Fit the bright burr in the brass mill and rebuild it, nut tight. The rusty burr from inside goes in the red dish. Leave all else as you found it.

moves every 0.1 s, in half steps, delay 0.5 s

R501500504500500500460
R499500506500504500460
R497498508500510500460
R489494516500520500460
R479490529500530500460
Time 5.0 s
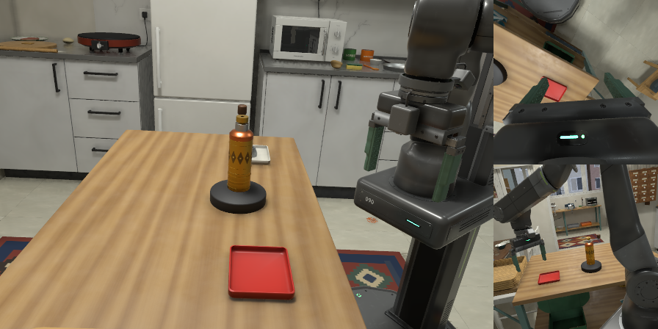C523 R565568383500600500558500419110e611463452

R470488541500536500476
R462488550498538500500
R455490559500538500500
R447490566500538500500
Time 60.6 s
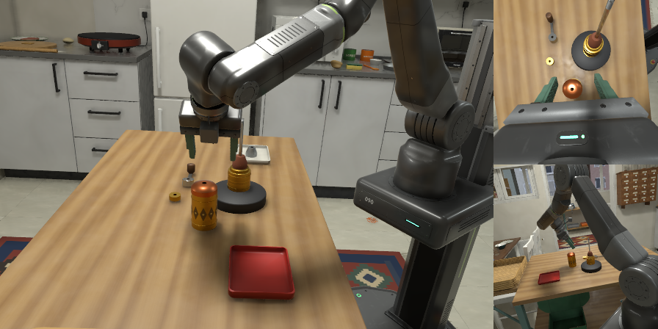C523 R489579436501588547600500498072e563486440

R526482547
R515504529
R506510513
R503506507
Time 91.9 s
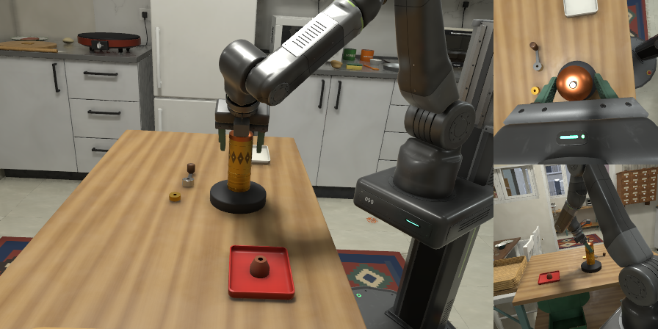C523 R502583459501588547600500498072e572475453

R430536538473498501500
R425562541471498501500
R428574538471498501500
R435584533471498501500
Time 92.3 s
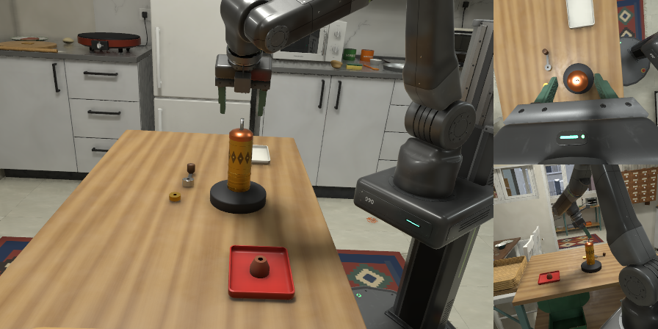C523 R501562460501591542600500498072e581470459

R442590528471498501500
R451596522471498501500
R462600518471498501500
R473602513471498501500
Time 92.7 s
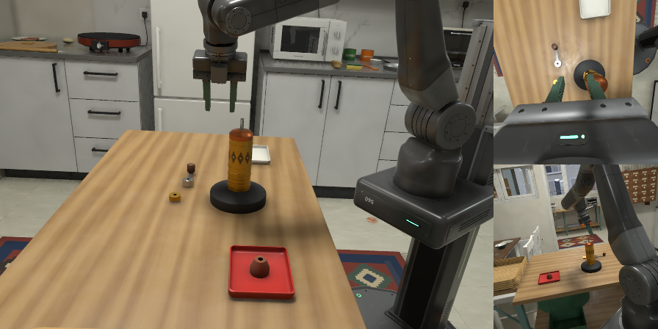C523 R487567466500597525600500499044e572474464

R481600507471498501500
R491578503480500500500
R497550504
R500524502498500502500
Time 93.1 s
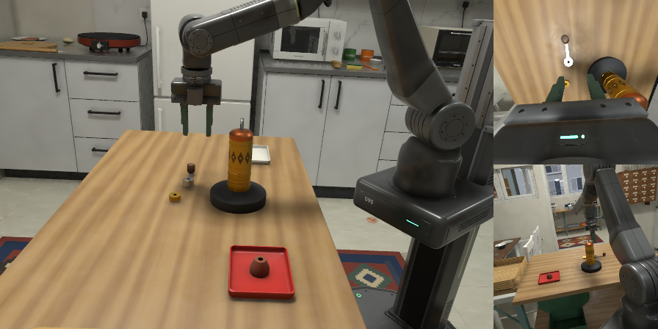C523 R474588472501600502600499501044e553485470

R500512502
hold
hold
R502502502
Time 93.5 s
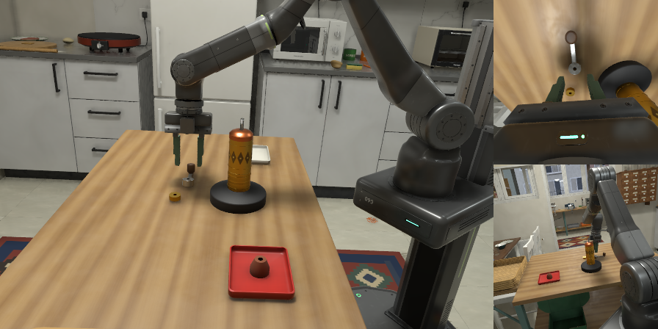C523 R470606473501599486600499502044e545493473

hold
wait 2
R501516504
R501532504
R501542504
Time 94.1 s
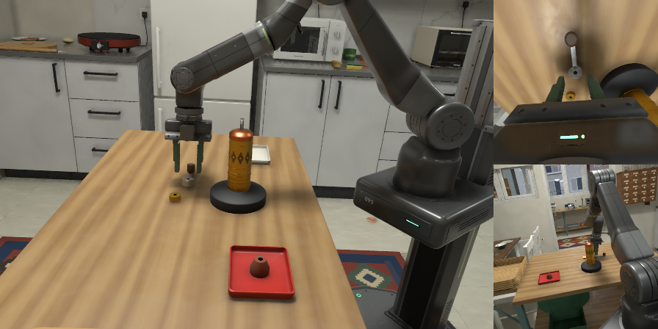C523 R470609473500599485600500502044e544494474

R500540502500500500460
R500526502500500500460
R500510502498500500460
R501502504498500500466
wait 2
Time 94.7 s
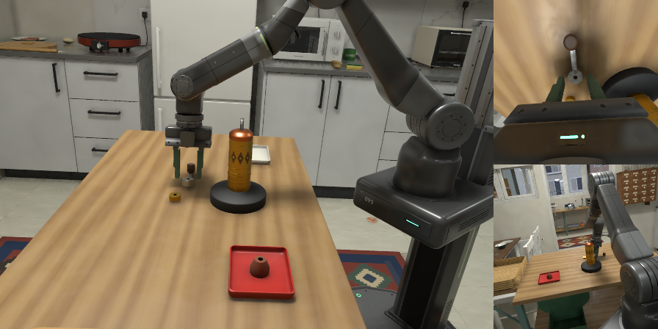C523 R470614473500599485600500502044e541497474

hold
hold
hold
R502486502
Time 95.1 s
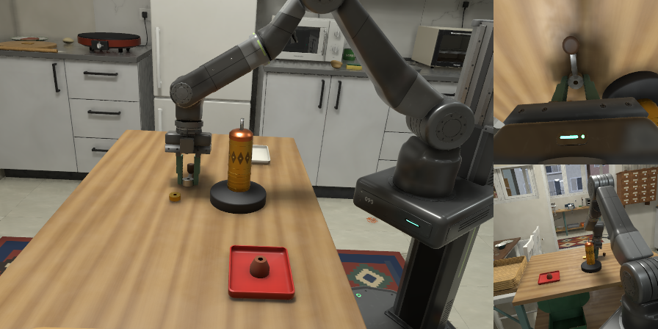C523 R470617473500599484600500502029e540498474

R502466502
R504434501504500501500
R509410497506500501500
R519400493506500501500
R528402491506500499500
R535404486506500499500
R542408483506500499500
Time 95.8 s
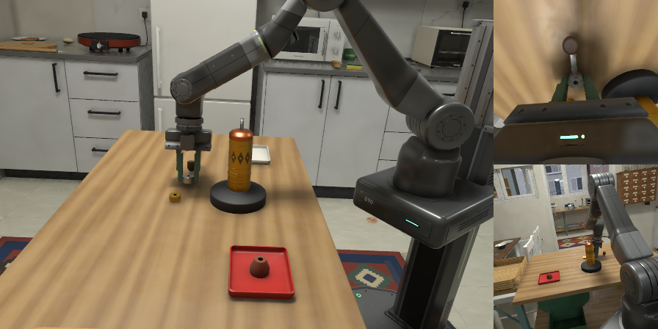C523 R470614473500599484600500502029e541497474

R550412481506500499500
R555414477506500499500
R557418476506500499500
R560422474506500499500
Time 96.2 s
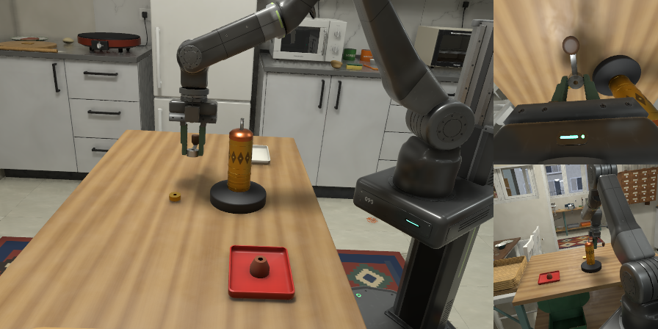C523 R475591471500599489600500501029e556483472

R562430473506500499500
R564444473506498499500
R553478477
R539514485502500500500
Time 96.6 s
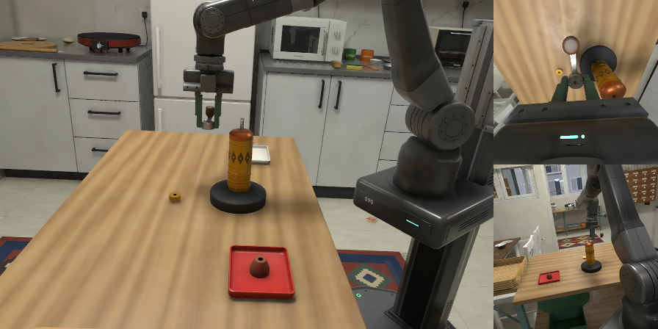C523 R484574467500600493600500501029e568475470

R519534493
R506532499
R501522504
R501512504
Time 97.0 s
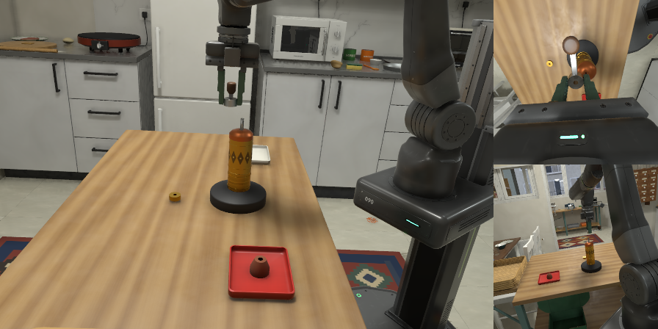C523 R497559460500600499600500502029e584467469

hold
hold
hold
hold
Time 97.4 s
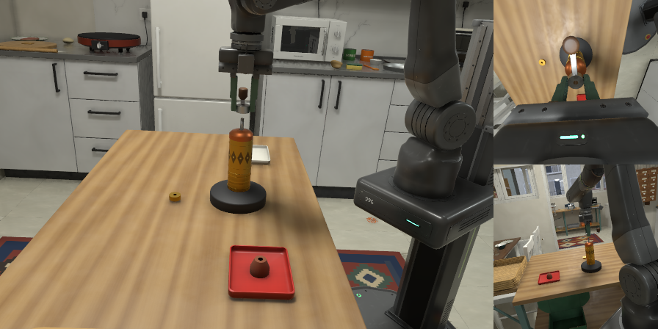C523 R502564458500600500600500502029e587466469

hold
R500502502
hold
R500504502
R499506504
R499510504
R501510504
R502510502
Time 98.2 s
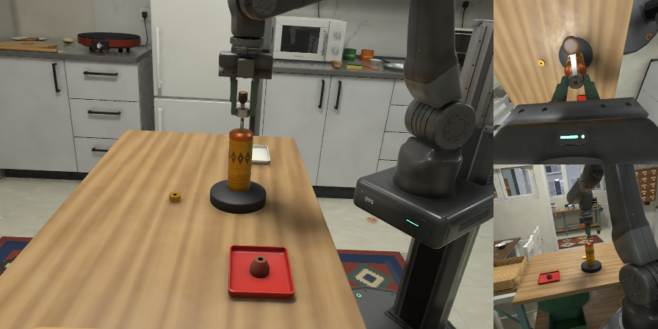C523 R502565458500600499600500502029e586466468

R500510502502500500500
hold
R501502504
R501502504
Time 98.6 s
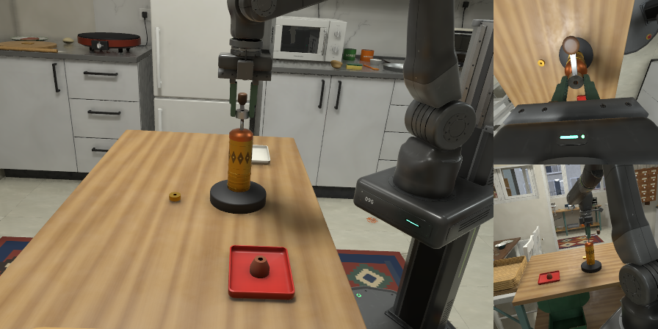C523 R502566458500600499600500502029e586467468

hold
hold
R500508502
R500516502
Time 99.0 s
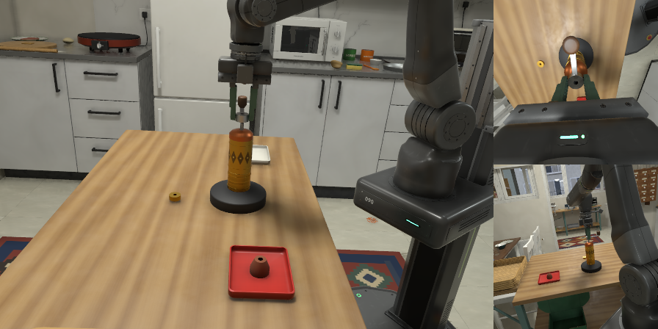C523 R502568457500600500600500502029e585467468

R501520504
R501520504
R501518504
R500514502
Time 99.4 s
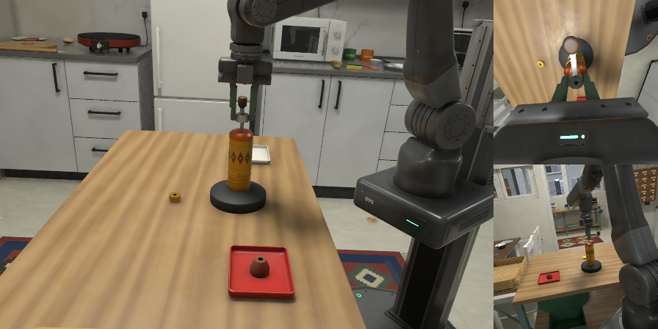C523 R502568458500600500600500502029e585467468

hold
hold
hold
R501502504498500500515
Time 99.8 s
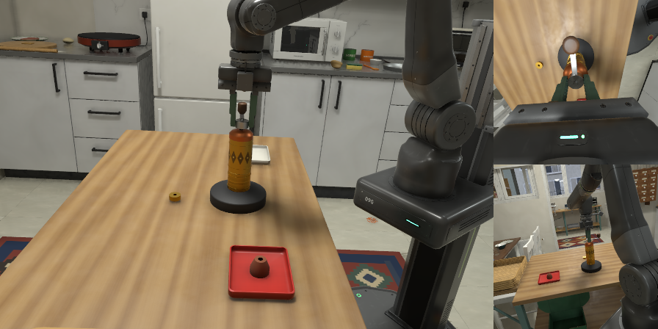C523 R502572458500600500600500502029e584467467

hold
R499502504500500500500
hold
hold
hold
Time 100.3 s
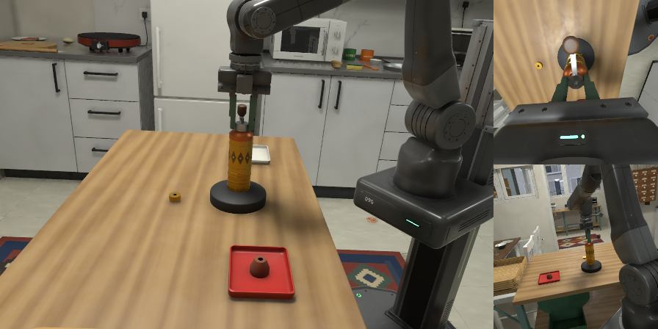C523 R502573458500600500600500502029e583468467

hold
hold
R502484502
R502460502500498500500
R495434503500490500500
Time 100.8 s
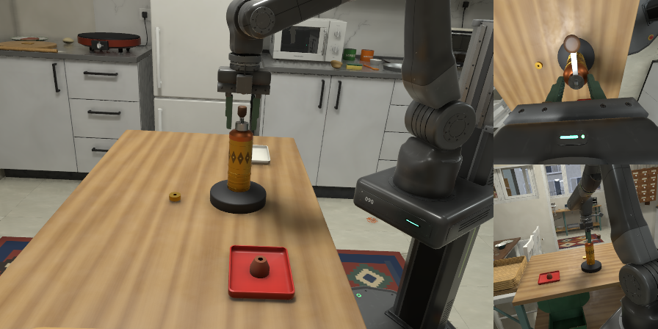C523 R502573458500600500600500502044e583468467

R486422501500482500496
R464446500500476500500
R442484496500474500500
R424528492498468500500
R416556493498464500500
R420574494500462500500
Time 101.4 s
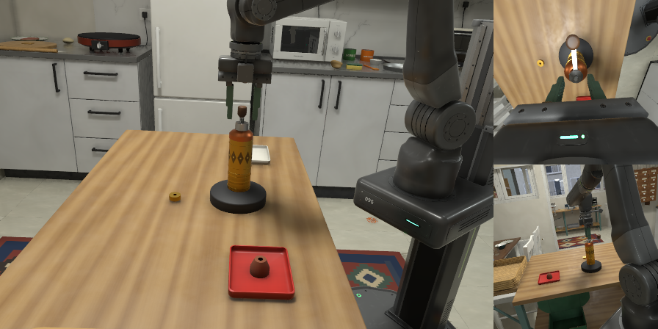C523 R502565457500600500600500505044e586467468

R426580493500462500500
R434586494500460502500
R442592496500460502500
R454598498500462502500
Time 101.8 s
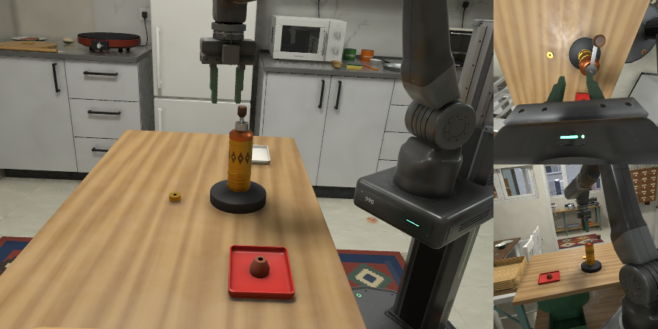C523 R491560456500600500597500524040e578470467

R464602500500462502500
R476604500500462502500
R484600501500466500500
R492578501500476500500
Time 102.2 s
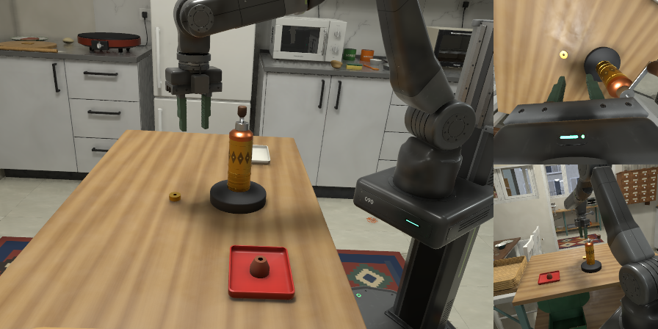C523 R474576454501600500586499551040e560481463

R496550501500488502500
R500524502
R501512504
R501506504
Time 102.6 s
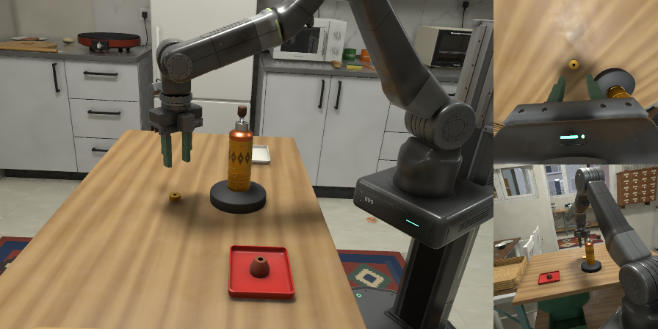C523 R466600453500600500566500576040e545495459

hold
hold
hold
R502516502
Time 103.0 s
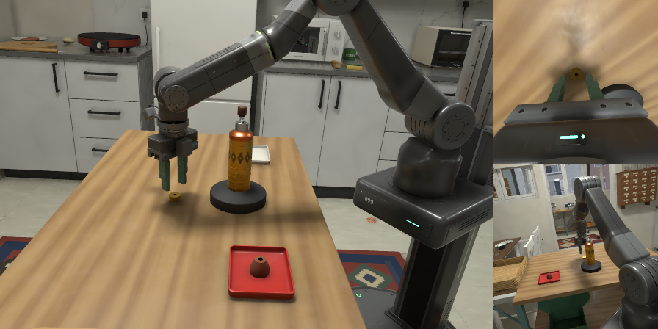C523 R465610453500600500559500581040e542499458

R501530504
R501536504
R502532502498500500460
R502522502
R500510502
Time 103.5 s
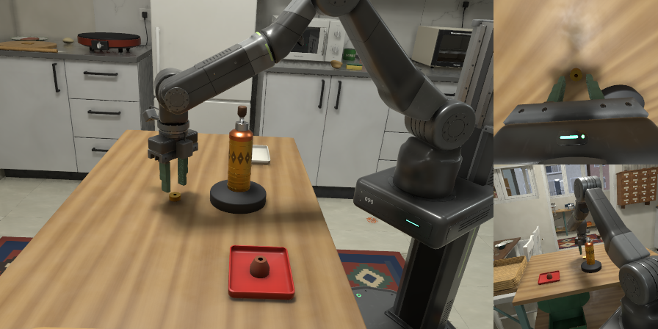C523 R465610453500600500559500581040e542499458

hold
hold
hold
hold
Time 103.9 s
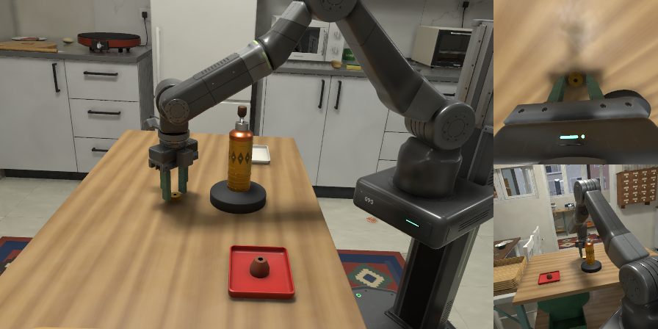C523 R465616453500600500559500581040e540502458

hold
R501486504
R501466504500498500500
R506438503500490500500
R512416502500482500500
R522404504500476500500
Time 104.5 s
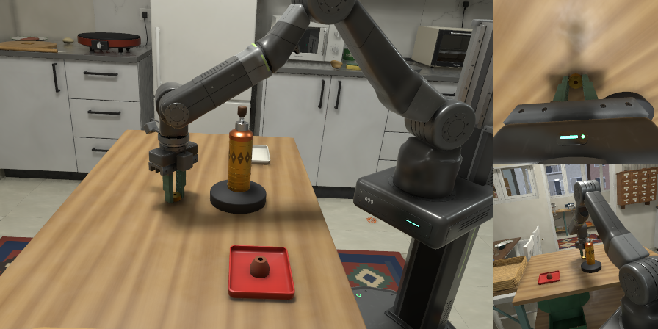C523 R465618453500600500559500581025e539502458

R533404508500474500500
R543410508500474498500
R551414509500474498500
R557418510500474500500
